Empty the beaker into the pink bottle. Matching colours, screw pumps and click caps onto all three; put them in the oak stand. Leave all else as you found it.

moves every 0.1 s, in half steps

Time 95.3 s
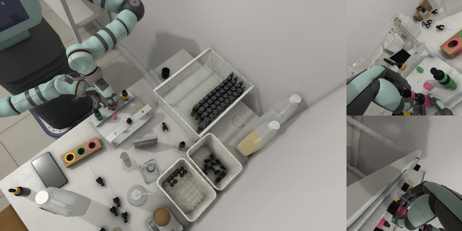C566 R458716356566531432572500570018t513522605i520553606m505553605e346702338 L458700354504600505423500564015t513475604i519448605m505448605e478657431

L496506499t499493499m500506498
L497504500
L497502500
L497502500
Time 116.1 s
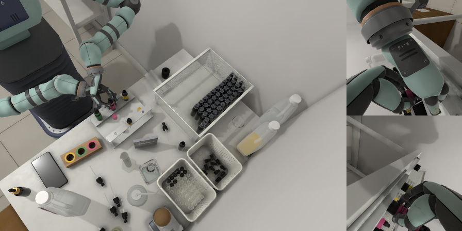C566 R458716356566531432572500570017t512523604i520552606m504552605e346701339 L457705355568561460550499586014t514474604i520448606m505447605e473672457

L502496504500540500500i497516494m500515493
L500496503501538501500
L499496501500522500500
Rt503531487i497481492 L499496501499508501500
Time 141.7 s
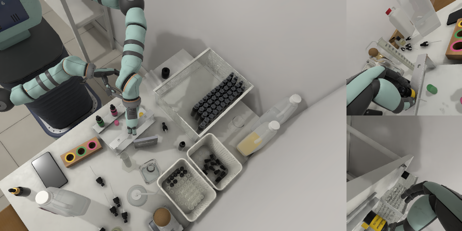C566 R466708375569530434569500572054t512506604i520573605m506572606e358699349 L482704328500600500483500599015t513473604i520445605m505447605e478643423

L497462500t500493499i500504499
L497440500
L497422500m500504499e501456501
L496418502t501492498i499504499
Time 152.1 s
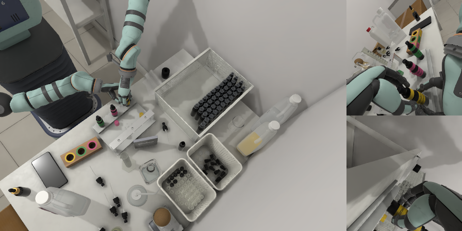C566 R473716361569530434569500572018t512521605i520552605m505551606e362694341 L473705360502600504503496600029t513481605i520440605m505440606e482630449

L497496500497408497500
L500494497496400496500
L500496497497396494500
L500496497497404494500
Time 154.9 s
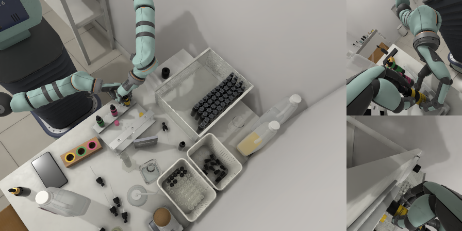C566 R473716362569530434569500572018t512521605i520552605m505551606e362694341 L474705360500600500582500558014t514474604i520446605m505448605e482643440

L494496500500602500500
L496496502501602499500
L497494500501588499500
L497494500501548499500
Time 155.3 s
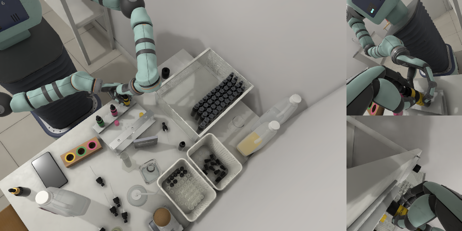C566 R473716362569530434569500572018t512521605i520552605m505551606e362694342 L473705360499600499599501489014t513474604i520446605m505448605e478646423

hold
Lt499492498i499505499m500503499
L497496503501500499500
Rt503519494i499491497m500489495 L497496500t500495499i499503499m500502499
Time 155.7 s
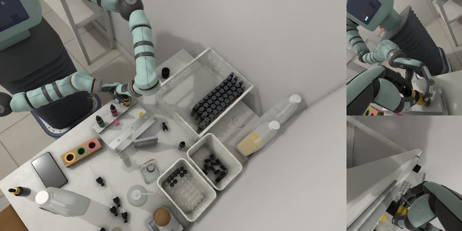C566 R473716362569530434569500572018t512521605i520552605m505551606e362694342 L473705360500600500599500483014t513474604i520446605m505448605e477646421

Rt504529489i498486495m499485493 Lt500499500i500501500m500501500
Rt505532487i497485494m499483492 Lt501500500i500499500m500499500
Rm499482491 Lt500501500i500498500m500498500
Ri498484494 Lt500502500i500498500m500498500
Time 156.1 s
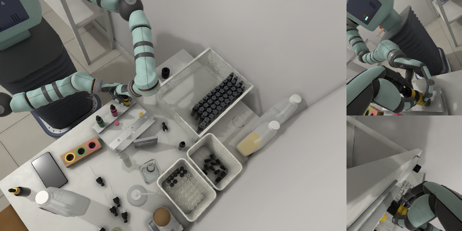C566 R473716361569530434569500572017t512522605i519552605m505551606e362694341 L473705360500600500598500483018t514476605i520445605m505447606e477646421

Li500497500m500498500
Lt500505500i500496500m500494500
hold
hold
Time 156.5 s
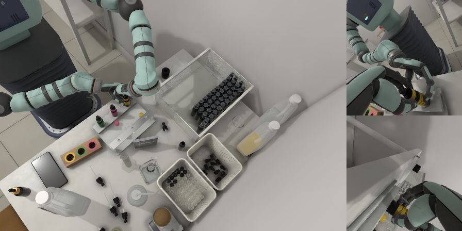C566 R473716362569530434569500572017t513521605i522551605m509551606e362693341 L473705360500600500599500483026t513480605i520441605m505442606e477646421

Lt499502500
hold
hold
hold
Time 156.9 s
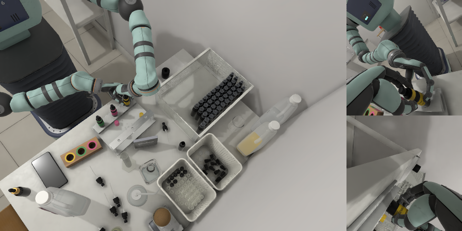C566 R473716362569530434569500572017t513521605i522551605m509551606e362694341 L473705360500600500599500483029t513482605i520440605m505440606e477646421

hold
L497496500500484500500e503494508
Rt504532486i496486494 L496496502500444500500
L497498503500412500500
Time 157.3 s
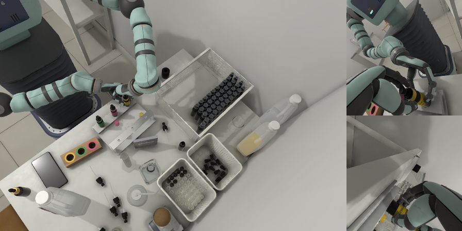C566 R473716361569530434569500572017t513521605i522551605m509551606e362694341 L473705360500600500600500502029t513482605i520440605m505440606e479645425

L499498501499400499500
L499496501499396499500e513482581
L497496500500396500500
L497496500499398501500
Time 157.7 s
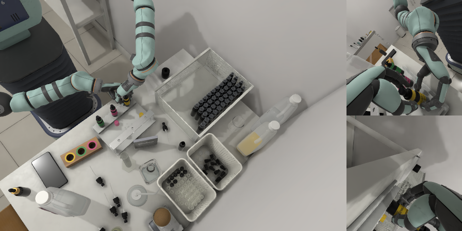C566 R473716362569530434569500572017t513521605i521551605m509551606e362693341 L473705360501600501577499563029t513482605i520440605m505440606e482641443

L499496501499402499500
Rt505532486 L499496501499408499500
L494496500497414500500
L494496500499418501500
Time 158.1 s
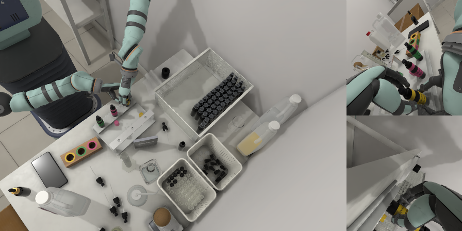C566 R473716362569530434569500572017t513521605i521551605m509551606e362693341 L473705360501600502516498599029t513482605i520440605m505440606e482632450

L497496500500414500500e500528497
L499496499499404499500
L500496497497396497500
Rt505532486m496482490 L500496497497396497500
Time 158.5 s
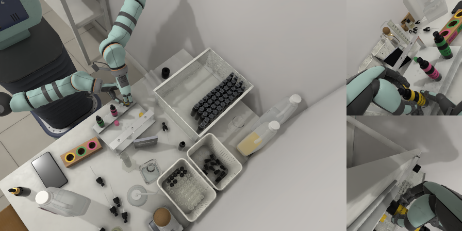C566 R473716362569530434569500572017t514521605i521551605m509550606e362693341 L473705360499600501442499582029t513482605i520440605m505440606e482638447

L500494497500424497500
L499494499500466497500
Rm501485492
Rm502487493
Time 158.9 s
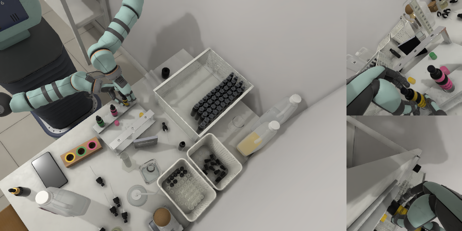C566 R473716361569531434569500572017t514521605i521551605m502549605e362693342 L473704360500600499418500557029t513482605i520440605m505440606e482641440

hold
hold
L492500500t500495500i500504500m500504500
L489500501501500501500t500493500i500505500m500506500e500496492
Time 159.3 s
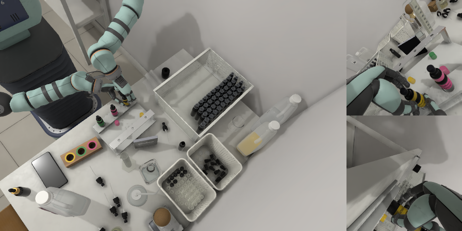C566 R473716362569530434569500572017t514521605i521551605m503549605e362693342 L473705360500600500418500557029t513482605i520440605m505440606e482641440

L492500500i500505500
Lt500495500i500506500m500506500
Rt503532487m502486493 Lt500495500i500506500m500506500
Lt500498499i500501499m500501499
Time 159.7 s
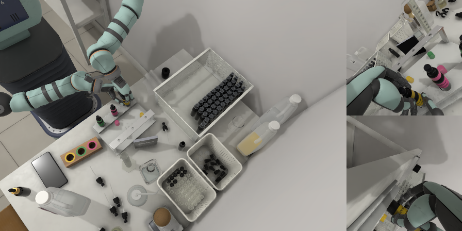C566 R473716362569530434569500572017t514521605i521551605m504549605e362693342 L472705360500600500418500557016t513476605i520447606m505447606e482640439

L500496500t501493498i499502499m500503498
L500498500500506500500t501487496i499504498m500505497
L499498499500542500500t501485495i499506498m500507497
L497496500500580500500t501487496
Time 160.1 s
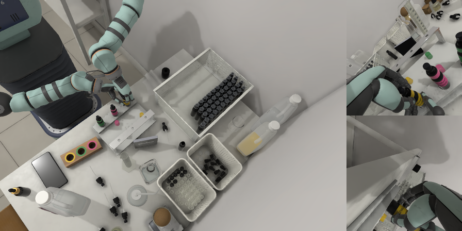C566 R473715361569530434569500572017t514521605i521551605m507550605e362693342 L472705360499600501427499568014t513474604i520447605m505447605e482640443

L496496502500596500500t501487496i499507498m500507497
L497496500500600500500
L497496500500594500500
L499496499499588501500
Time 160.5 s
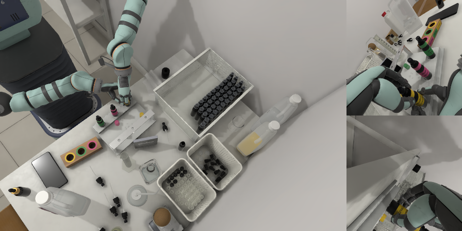C566 R473715362569530434569500572017t514521605i521551605m507550605e362693341 L472705360500600502489498599014t513474604i520447605m506447605e482635451

L500496497500588500500e501508490
L499496499500592500500
Rt502532487m497484492 L494496500499596501500
L493494499497600503500
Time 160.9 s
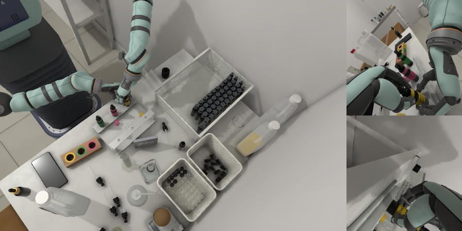C566 R473716362569530434569500572017t514521605i521551605m507550605e362693341 L473705360501600501554499584014t513474604i520447605m506447605e482640447

L493494499499602501500
L493494499500602500500
L496494499500580500500
L496494499500538500500
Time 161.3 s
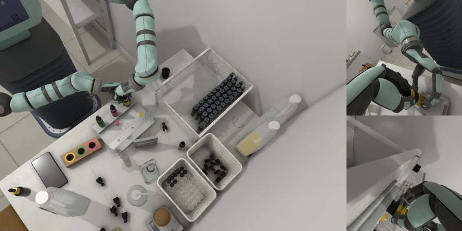C566 R473716361569530434569500572017t514521605i521551605m507550605e362694341 L473705360500600500594500535014t514474604i520447605m506447605e480646433

L494494500501510499500
R499498501500498500500 L494494503
R499498501
Lt499486495i499506498
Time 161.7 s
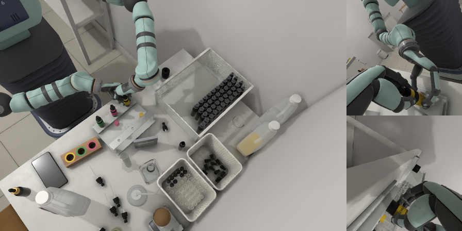C566 R473715362569530434569500572017t514521605i521551605m507550605e362693341 L473705360500600500597500526014t514474604i520447605m506447605e480646432

Lt499493498i500503499m500503499
Lt501500500i500501500m500501500
Lt500501500i500499500m500499500
Lt500501500i500498500m500498500
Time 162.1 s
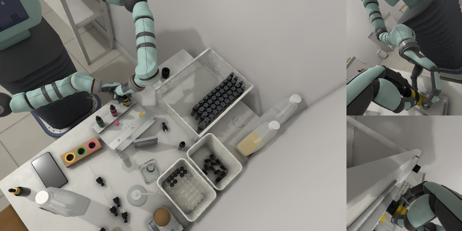C566 R473716362569530434569500572017t514521605i521551605m507550605e362693341 L472705360500600500597500526017t515476605i520447605m506447606e480646432

Lt500501500i500497500m500497500
Lt500502500i500496500m500497500
Lt499505500i500495500m500495500
Rt504533487i497487495 Lt498505499
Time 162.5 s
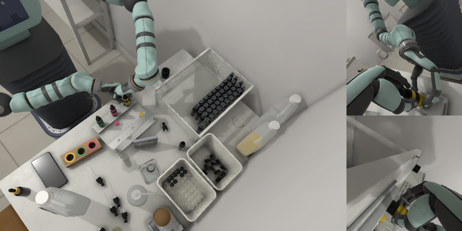C566 R473716362569531434569500573017t513521605i521551605m507550606e362693341 L472705360500600500597500526024t514479605i520443605m506443606e480646432

hold
Lt499501500
hold
Lt500499500
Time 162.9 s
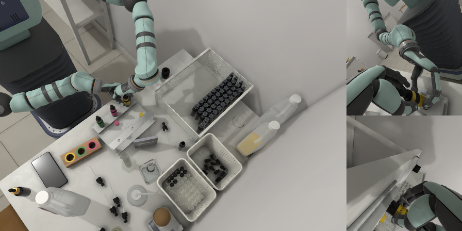C566 R473716362569530434569500573017t513521605i521551605m507550606e362693341 L472705360500600500597500526030t513483605i520440605m506440606e480646432

L497498500497496497500
L496498502491488492500
L494498503486480485500
Rm497483491 L494496503482476481500
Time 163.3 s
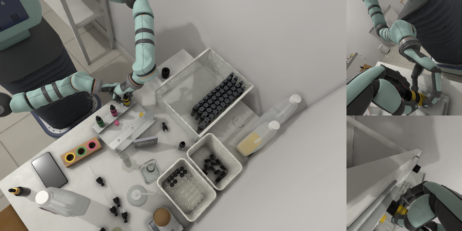C566 R473716362569531434569500573017t513521605i521551605m507550606e362693341 L472705360506600495594496534029t513482604i520440605m506440606e481646437

L494498503481476483500
L493498502481476483500
Rm502486492 L493498502481474483500e502486540
L493498502481474483500
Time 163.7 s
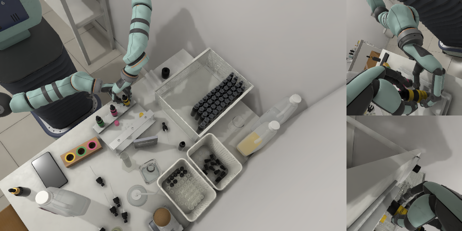C566 R473716362569531434569500573017t513521605i520551605m501549605e362693341 L472705360522596484584489552029t513482604i520440605m506440606e482643448

L493498502481476483500
L494498503481476483500
L496498502482476481500
L494498500482476481500
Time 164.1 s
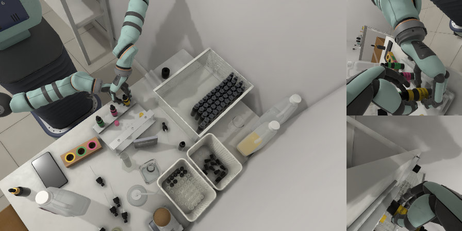C566 R473716362569531434569500573017t513521605i520551605m503550605e362693341 L472705360539589476571487569029t513482604i520440605m506440606e481641454

L492500500481476483500
L494500500481474483500
L494498500482474481500
L493498499481474480500
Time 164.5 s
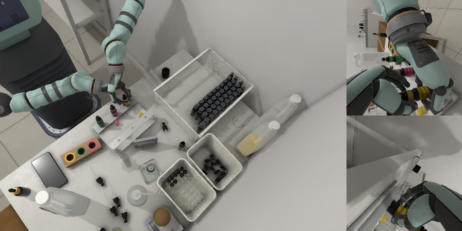C566 R473716362569531434569500573017t513521605i520551605m503550605e362693341 L471706360554580474555489583029t513482604i520440605m506440606e480648458

Rt503532486i497486494 L494498497479474481500
L496500499479474481500
L494500500482476481500
L494498500484478482500
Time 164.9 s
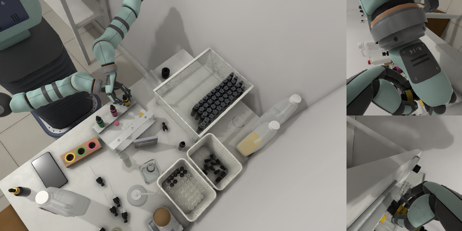C566 R473716362569531434569500573017t513521605i519551605m503550605e362693341 L471706360569567475537496593029t513482604i520440605m506440606e477661459

L496498499488484486500
L496498499493492493500
Rt502532486i498485494m501485492
hold
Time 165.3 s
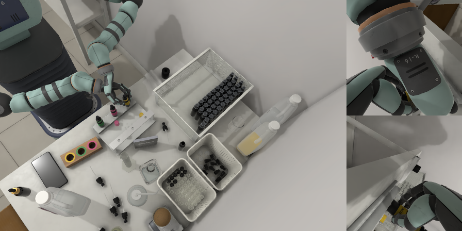C566 R473716361569531434569500573017t513521605i519551605m502550605e362693341 L471706360575562476530500595029t513482604i520440605m506440606e475667459

hold
hold
hold
Rt501532487 L499494501t500498500i500503500m500504500
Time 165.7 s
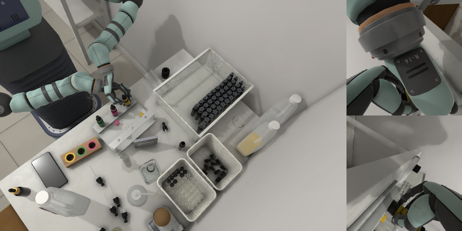C566 R473716362569531434569500573017t513521605i519551605m500549605e362693341 L471706360575562476530500595029t513482604i520440605m506440606e475667459

Lt500495500i500505500m500506500
hold
Lt500496500i500505500m500506500
Lt500496500i500505500m500506499
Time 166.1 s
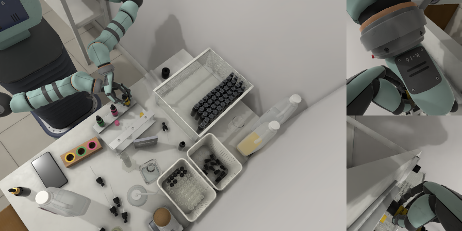C566 R473716362569531434569500573017t512521605i519551605m500549605e362693341 L471706360575562476530500595019t513477604i520446605m506446606e475667459

L497496500501504499500t500501500i500505500m500501499
L499496501501516499500
Rt501532487m504484492 L500496506500530500500t501488497i499504498m499507497
L502496507500538500500t502476492i498509496m499512495
